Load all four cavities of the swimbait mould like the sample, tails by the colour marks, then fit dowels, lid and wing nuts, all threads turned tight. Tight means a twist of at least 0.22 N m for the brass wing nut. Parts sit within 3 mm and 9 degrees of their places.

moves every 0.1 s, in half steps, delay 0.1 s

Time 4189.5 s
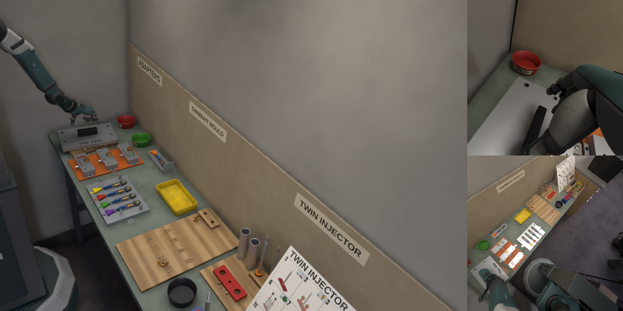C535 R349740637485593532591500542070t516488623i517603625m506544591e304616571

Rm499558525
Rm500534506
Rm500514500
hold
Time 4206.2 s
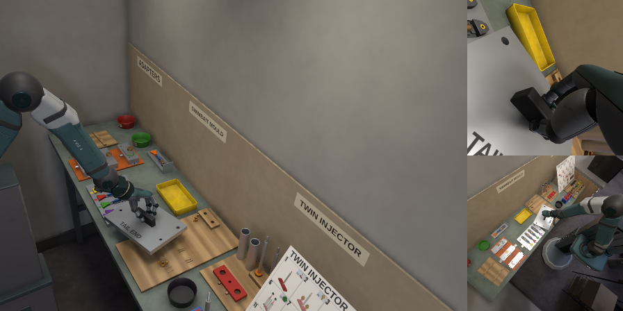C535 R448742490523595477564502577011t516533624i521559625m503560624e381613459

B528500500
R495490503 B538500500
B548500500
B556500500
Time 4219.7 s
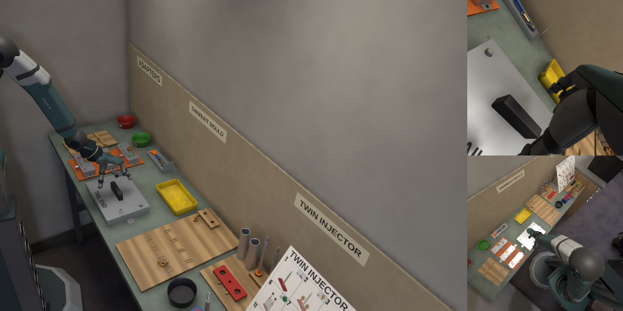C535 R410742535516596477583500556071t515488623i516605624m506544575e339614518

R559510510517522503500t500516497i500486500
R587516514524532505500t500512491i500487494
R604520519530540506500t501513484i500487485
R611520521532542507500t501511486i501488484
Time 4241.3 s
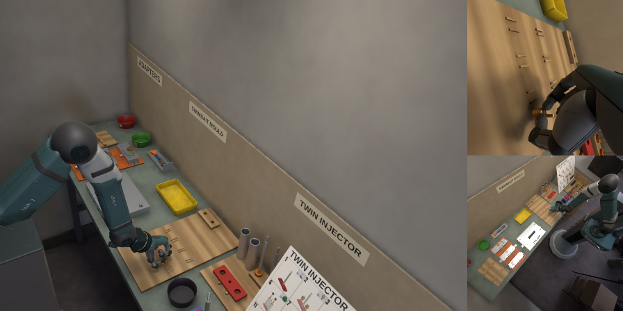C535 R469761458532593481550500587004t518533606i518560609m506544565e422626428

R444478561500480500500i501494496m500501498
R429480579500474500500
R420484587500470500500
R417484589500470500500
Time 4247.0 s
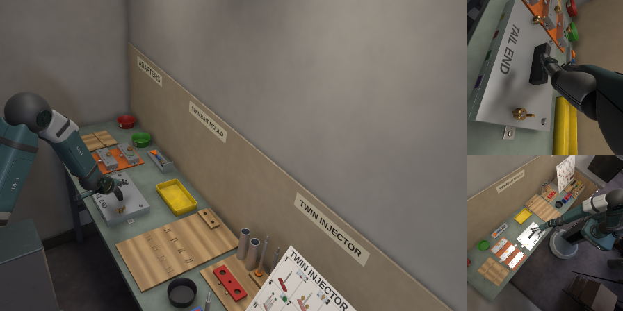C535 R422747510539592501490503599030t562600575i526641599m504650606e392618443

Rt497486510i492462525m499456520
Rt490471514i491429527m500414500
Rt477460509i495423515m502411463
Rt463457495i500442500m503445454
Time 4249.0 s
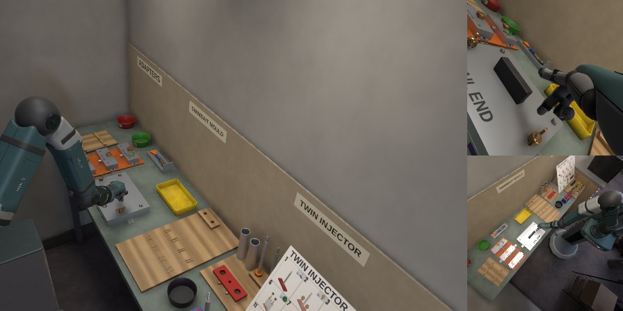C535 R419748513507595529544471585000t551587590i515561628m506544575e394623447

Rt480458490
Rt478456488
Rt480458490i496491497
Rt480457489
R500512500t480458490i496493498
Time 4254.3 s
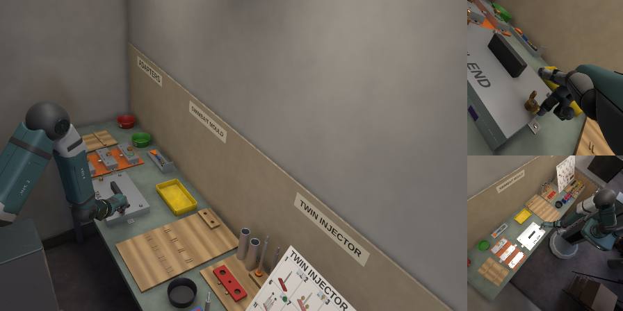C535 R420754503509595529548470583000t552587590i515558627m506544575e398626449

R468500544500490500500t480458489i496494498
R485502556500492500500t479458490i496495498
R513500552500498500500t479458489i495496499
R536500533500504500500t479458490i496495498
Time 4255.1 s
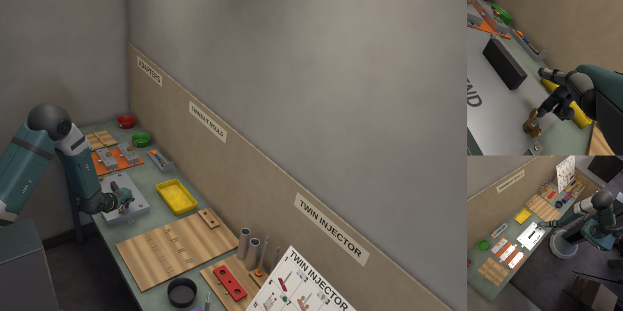C535 R425755512509595529549470582000t552587590i516555626m506544575e399628451

R500500471t480459490
R496500482t478456489i496496499
R498500492t478457488
Rt479458489i496494498
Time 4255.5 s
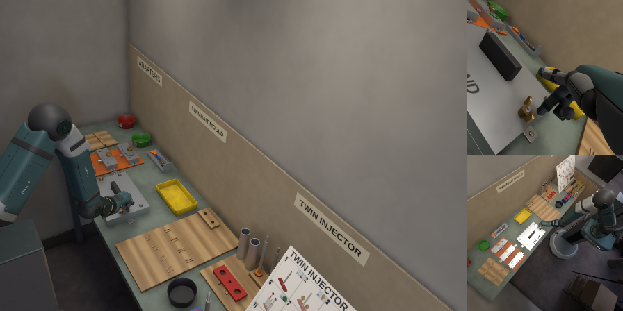C535 R425754507509595529550470581000t552587590i515560628m506544575e400627449

Rt480458490i496494498
Rt478456488
Rt479458490i496494498
R500500498t479458489
R497500495t478457489
R494500489t479458490
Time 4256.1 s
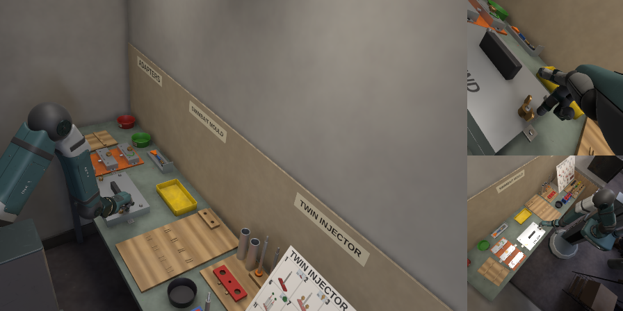C535 R425754507509595529550471581000t552587590i515559627m506544575e400627449

R492500490t479458490i496494498
R494500493t480458490
Rt478456489i496494498
Rt478457489
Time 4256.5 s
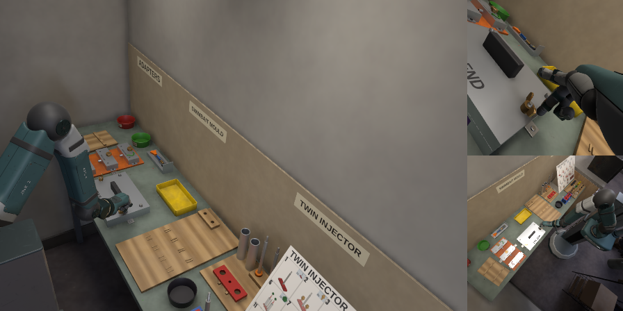C535 R424754505509595529550470581000t552587590i515559627m506544575e400627449

Rt479458490
R496500499t480458490
R491500494500498500500t478456488i496494498
R484500491t479458490i496495498
R481500490500498500500t479458490i496494498
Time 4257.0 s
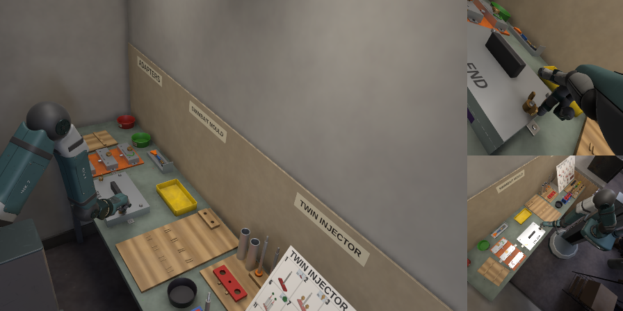C535 R423754504509595529550470582000t552587590i515559627m506544575e400626449

R486500491500498500500t478457489i496495498
Rt479458490
Rt480458489i496492498
Rt478456489i497490497
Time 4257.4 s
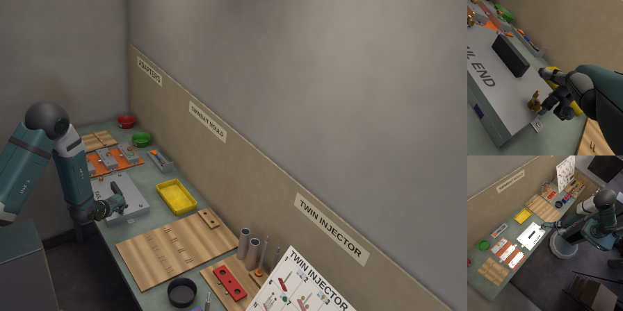C535 R421755503509595529549470582000t551587590i515561627m506544575e399626449

Rt478456489i497488497
R497500503t478456489i497487496
R494500509500498500500t480458490
R493500514t480458490i497487496
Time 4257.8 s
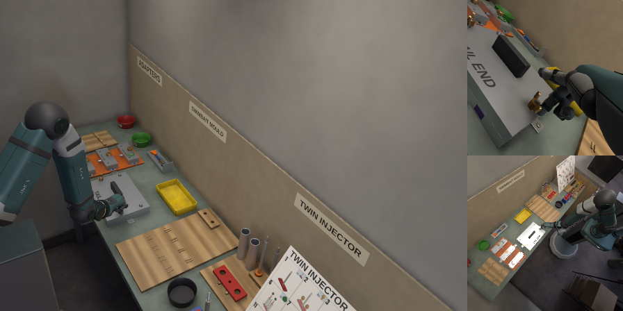C535 R420754503508595529548471582000t552587590i515557627m506544575e398626449

R491500516500496500500t478456488i497487495
R489500517t479458490i497488496
Rt479458490i498490496
R495502507t478457489i499491496
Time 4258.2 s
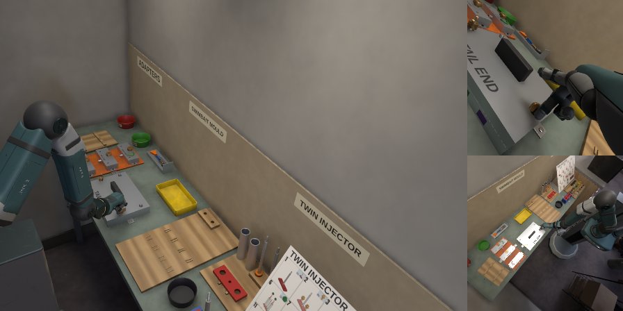C535 R419754505508595529547471583000t552587590i517550625m506544575e398626449

Rt479459490i499490496
R501500504t478459489
R497500503t477457489
R491500504500496500500t477457489i502488495
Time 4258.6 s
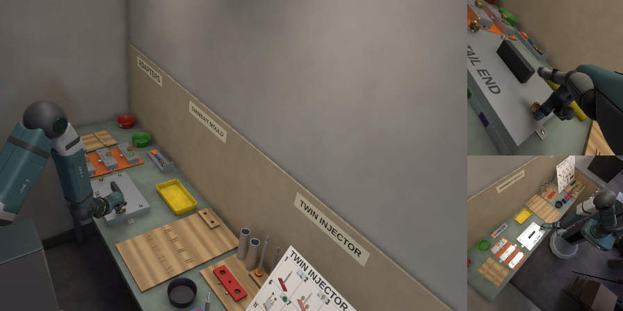C535 R419754506508595529547471583000t553587590i517549625m506544575e397626450

R488500509t478459490i499485493
R491500516500496500500t479460490i496495497
R493500516t476458489i493500499
Rt477460490
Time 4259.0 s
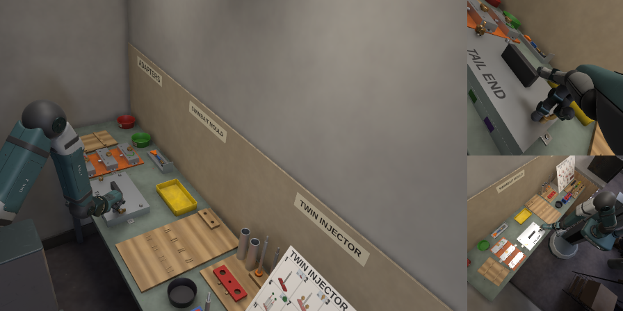C535 R416754508507595529545471585000t553587590i517547624m506544575e396627451

Rt479460490i494503500
Rt477458489i494501499
Rt479459490i495501499
Rt479459490i495496498
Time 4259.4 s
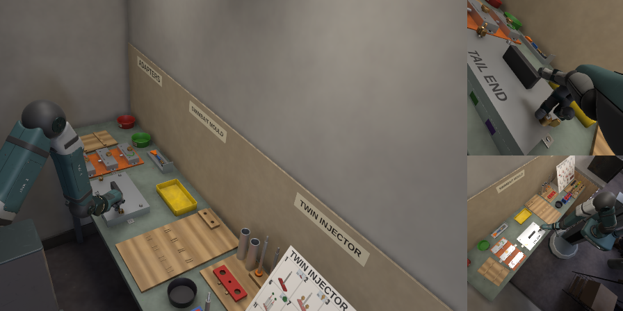C535 R416754509507595529545471585000t552587590i516552625m506544575e396627451

R504500507t478458489
R505500515t478457489i495495498
R509500521t479459489i495496498
R512500520t479459490i495496498
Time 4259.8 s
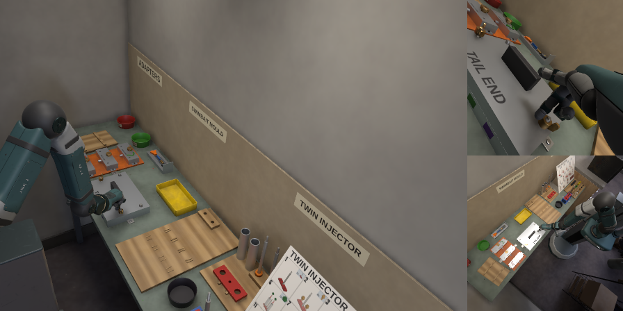C535 R417754510507595530545471585000t552587590i517550624m506544575e396627451

Rt479459489i495496498
Rt479459490i495495498
Rt479458489i496494498
Rt479459490i497492497
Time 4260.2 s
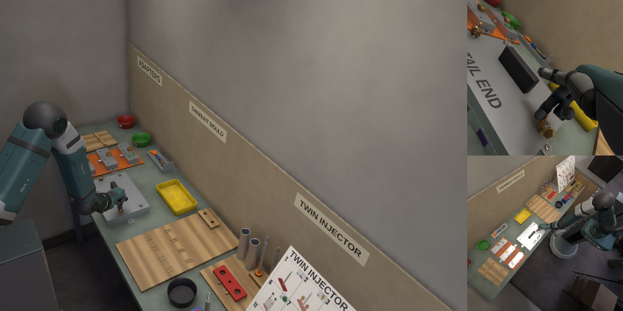C535 R418754512507595529545471584000t552587590i517550625m506544575e397627451

R502500502t478457489i498491497
R509500504t479459490i500489496
R516498507500502500500t479459490i499491496
R519498504500504500500t477458489i498485493
R520500500500504500500t477458489i498493497
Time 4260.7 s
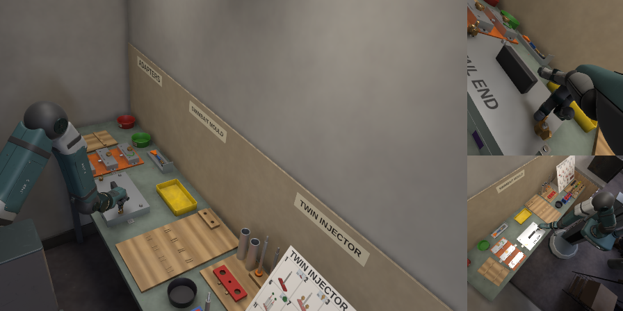C535 R420754513508595529545470584000t553587590i517547624m506544575e397628451

R514500497t478460490i496488494
R506500499t477460490
Rt477460490
Rt476460490
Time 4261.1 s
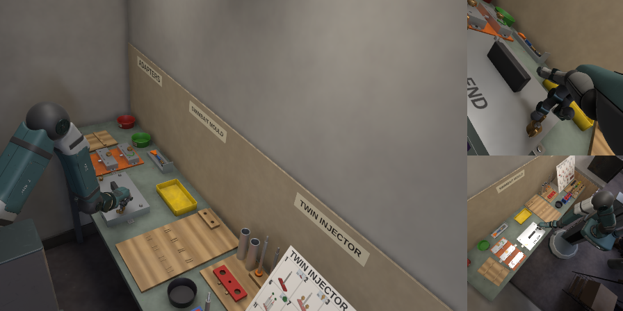C535 R423754513508595529547470583000t555586590i523542623m506544575e398628451

Rt475459489
Rt476461491i493493495
Rt476461490i492492495
R505500493500502500500t475460490i493493496
R510500490500504500500t475459489
R508500490t476461490i492492495
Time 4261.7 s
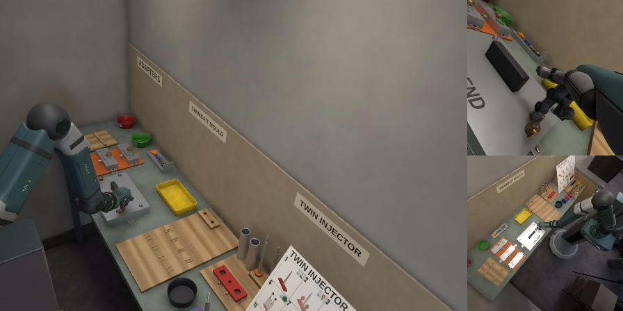C535 R424754513509595530548470583000t555586590i524542623m506544575e399628451

Rt476461491i492491495
Rt474459489
Rt476461490
Rt476461491
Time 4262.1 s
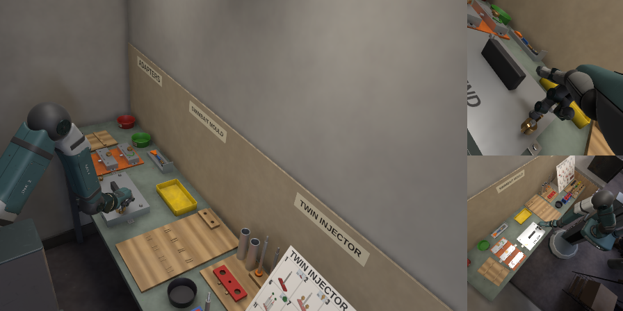C535 R424754512509595530548470582000t555586590i524543623m506544575e399628451

R498502490t475460490
R496502482t476461490
R495502478t476462491i491490494
R495502475500502500500t474460489
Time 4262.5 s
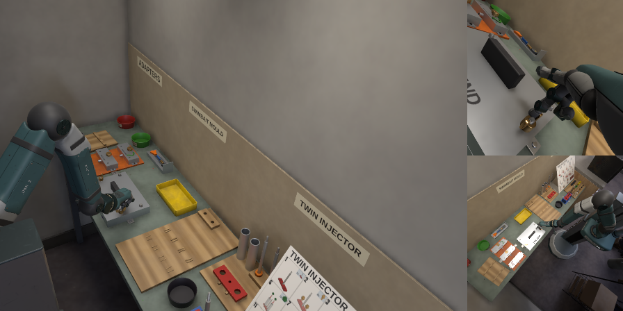C535 R425754511509595530549470582000t556586590i527547625m506544575e399627450

R492504473t474460490
R490504473t474460489i487484492
R491506479496500501500t474460490i489486493
Rt474460490i487483492
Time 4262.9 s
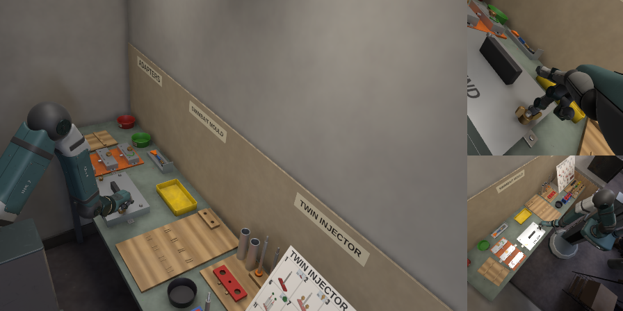C535 R425753508510595531550469581000t556586590i529551626m506544575e400627449

Rt474460489
Rt475461491i487482491
Rt475461490i487482491
R489508488t474460490
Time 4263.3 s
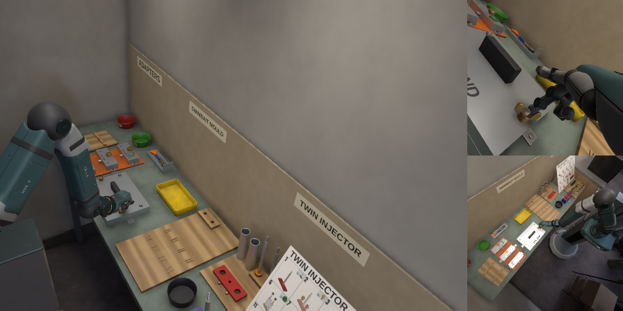C535 R425753508509595530550469581000t556586590i529551626m506544575e400626449

R488508484t474460490i487483492
R485508479t474459489i486482491
R485508477t475461491i487482491
R483506477t475461490i486487494
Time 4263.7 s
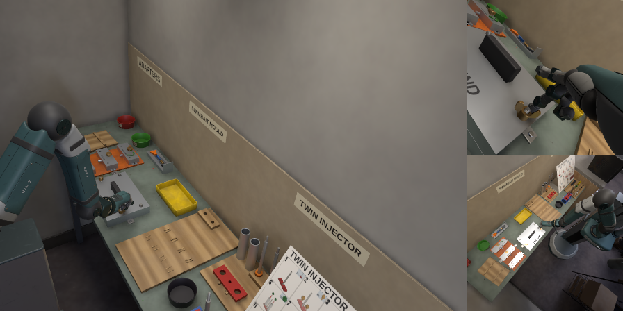C535 R425754507510595531550469581000t556586590i530554627m506544575e400626449

R483506479t475461491i484478490
Rt476460491i488484494
Rt476458489i496487494
Rt477460490
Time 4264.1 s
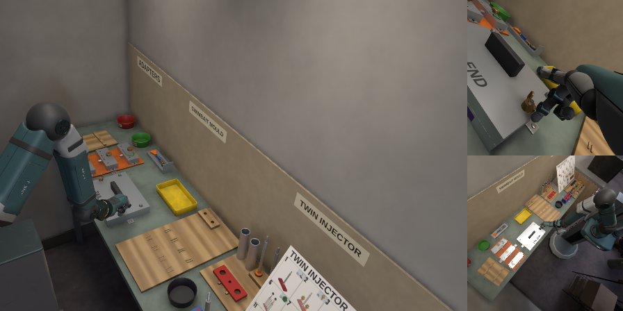C535 R423754504509595529550470581000t554586590i519543623m506544575e400626449

Rt476459489i493500499
Rt475459489i490506501
R496500501t476461490i491507502
R482500502500496500500t478460490
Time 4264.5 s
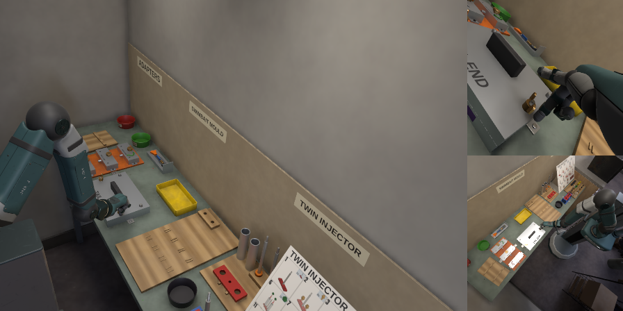C535 R423754504509595529549470582000t553587590i517548624m506544575e399626449

R466500505500492500500t477458489
R465500516500492500500t479460490i495495498
R471500527500492500500t479460490
R487500535500494500500t477458489i496495498
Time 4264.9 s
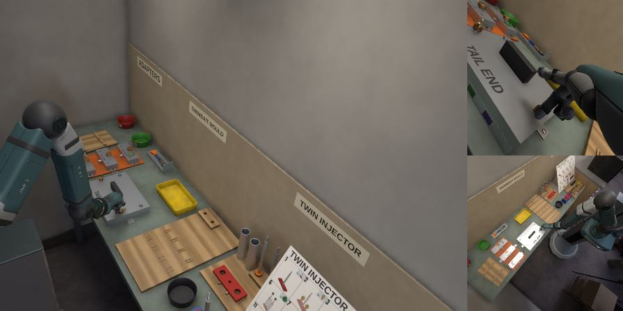C535 R417754506508595530545470584000t553587590i517551625m506544575e397626450

R500500539t478460490i496497498
R516500535t478460490
R529500529500504500500t477459489i496497498
R535500511500506500500t477459489i495498498
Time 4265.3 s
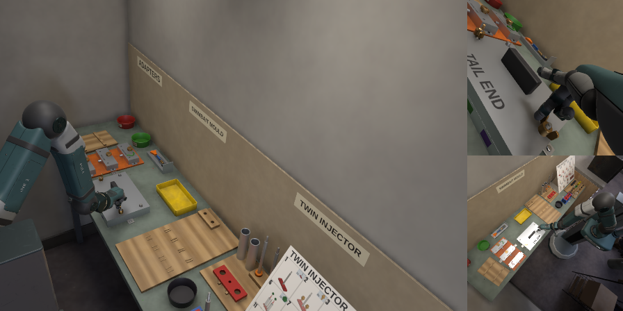C535 R418754513507595529544471585000t553587590i517549625m506544575e396627451

R534500495500508500500t478460490
R528500486502506500500t478460490i496498498
R519500484502506500500t478460490
R510500488t478460490
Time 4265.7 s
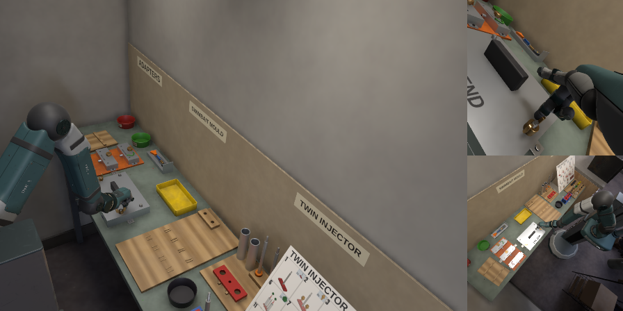C535 R424754512509595530548470582000t553587590i517550625m506544575e399628451

Rt477459489
Rt478461491
Rt478460490i495496498
Rt477459489
R502500491t477459489i496495498
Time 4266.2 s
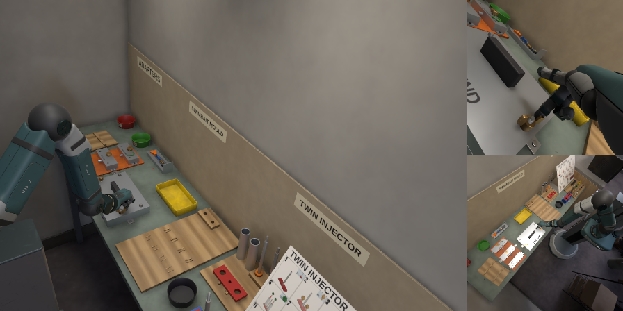C535 R425754511509595530549470582000t553587590i517551625m506544575e400628450

R505500487500502500500t478460490i496493497
R504500481t478461490i497492496
R502500481500502500500t477459489i496492496
R499498488t479460490i497492497
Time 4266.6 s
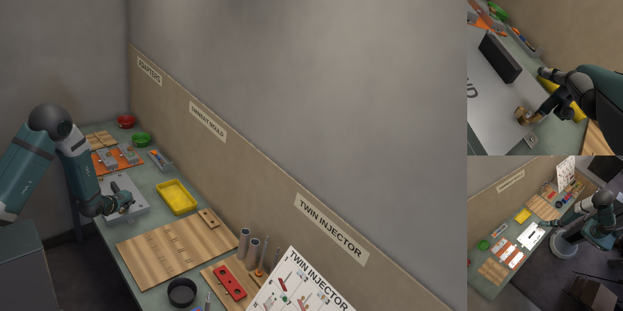C535 R426755508509595529550470581000t553587590i517550625m506544575e400627450

R499498494t479460490
Rt477459489i498492497
Rt478460490i497491496
R500500498t479461491
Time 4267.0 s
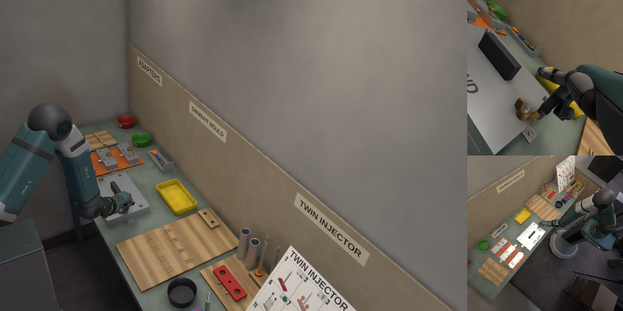C535 R426754507510595529550470581000t553587590i517551625m506544575e400627449

R496500493t477459489i498491496
R491500488t477459489i499491496
R487500486t479460490
R485500487500498500500t479460490i498492497
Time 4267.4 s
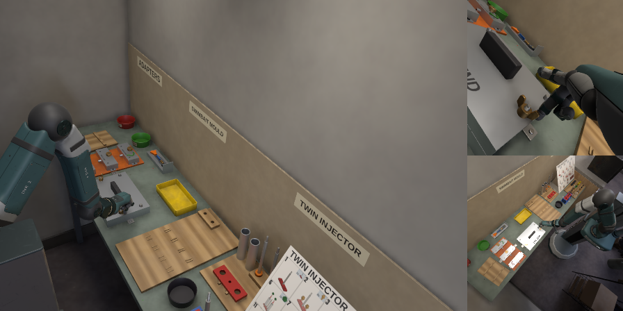C535 R425754506510595529550470581000t553587590i517548624m506544575e400627449

Rt479460490
Rt479460490
Rt477459489
Rt478460491
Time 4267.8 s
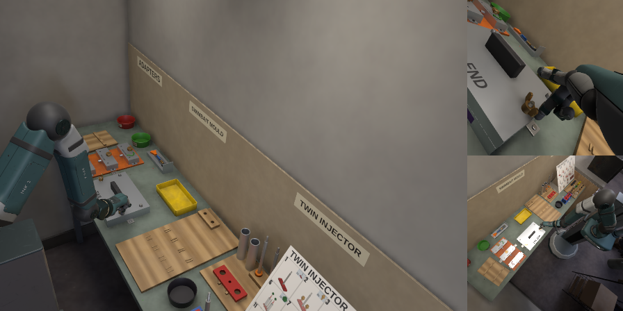C535 R423754504509595529550470581000t553587590i517549625m506544575e400627449

R498500498t479460490
R491500498500498500500t477459489i499491496
R485500497t477459489
R480500500500496500500t479460490
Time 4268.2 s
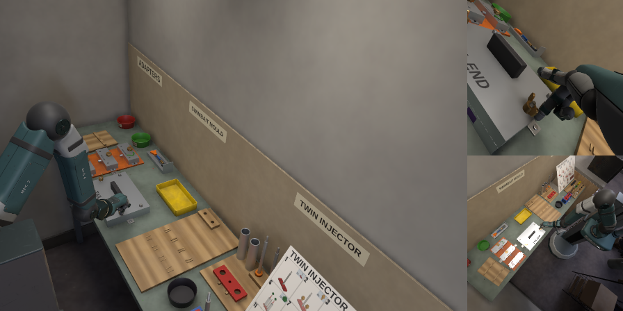C535 R422754504509595530549470582000t553587590i517547624m506544575e399626449

R480500502500496500500t479460490i497494497
R486500503t477458489
Rt479460490
Rt479460490i496496498
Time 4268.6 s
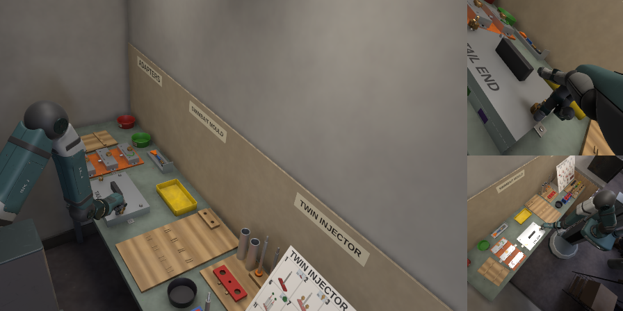C535 R419755505508595530547470583000t553587590i517546624m506544575e398626450

Rt477458489
R498500502t478460490i497496498
R495500507500498500500t479460490
R490500512500496500500t477458489i498494498
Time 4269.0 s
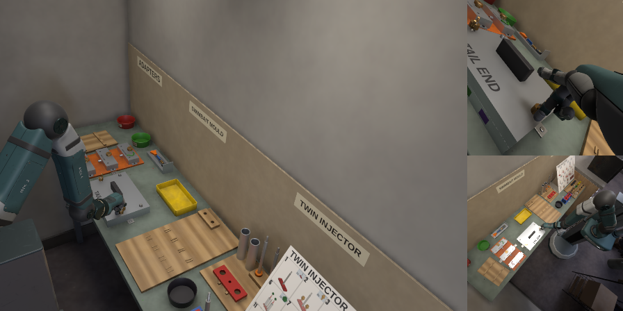C535 R419754505508595530547470583000t553587590i517546623m506544575e398626450

R489500517500496500500t477458489
R490500519500496500500t479460490i497487494
R493500514t478460490
Rt478460490
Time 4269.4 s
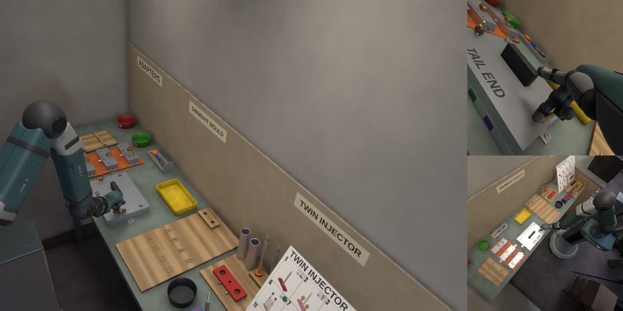C535 R417754508507595530545470584000t554586590i521542623m506544575e397627450

Rt477461490i493501500
Rt475460490i493508502
Rt477461491i492505501
R501498504t477461490i494503500
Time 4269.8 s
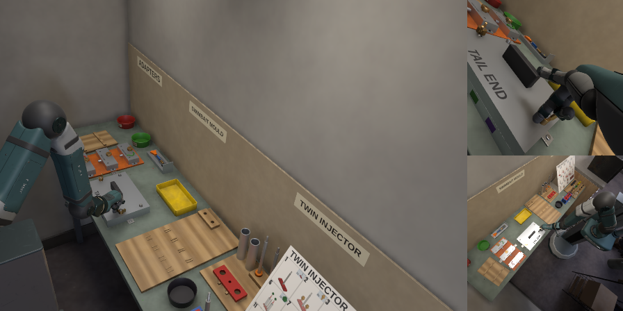C535 R416755508507595530545470584000t554586590i518544623m506544575e396627451

R502498510t476460490i494503500
R503498516t476460489
R506498519t477461490i494504501
R505498515t477462491
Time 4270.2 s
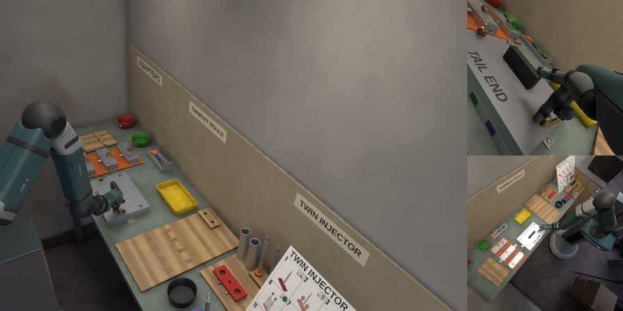C535 R416755509507595530544470585000t554586590i518544623m506544575e396627451

Rt476460489i494505501
Rt477461491i493508502
Rt478461491i493507502
R505498505t476460490i493508502
R503488495t478461490i493508502
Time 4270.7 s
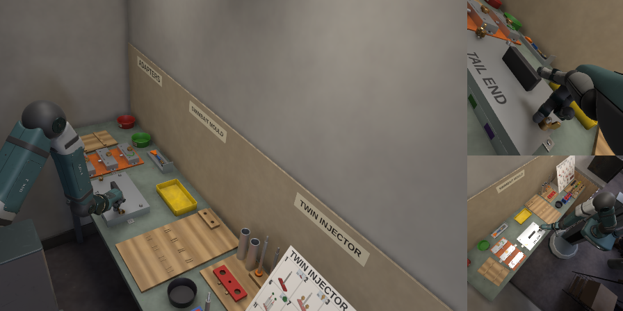C535 R416755510507595530544470585000t554586590i518544623m506544575e396627451

R503476485t478462491i493509502
R519470492500504500500t477459489
R534476505500506500500t477459490i494506501
R544494513500508500500t479461491i494503500
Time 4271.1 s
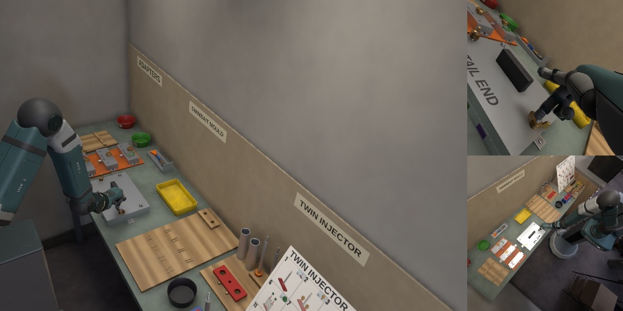C535 R420750509508595530546470583000t552587590i516554626m506544575e396623447

R543512511500508500500t479460490i495496498
R528524498t479460490i496494498
R511526483500504500500t479460490i495496498
R497518478t478459489
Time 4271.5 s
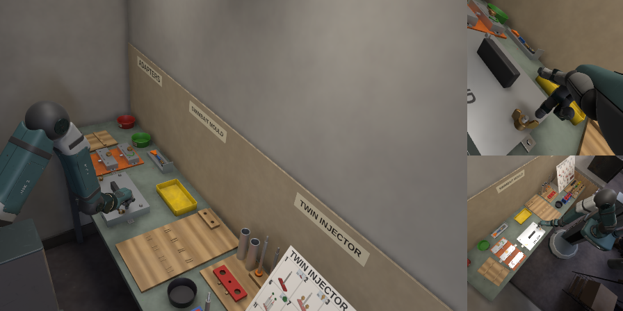C535 R426753509509595529550470582000t553587590i516554626m506544575e399626448

R490506480500500500500t479460491i496495498
R486502483t479460490i496497498
R484500481500498500500t477459489i496493497
R483500477t478458489i496489496
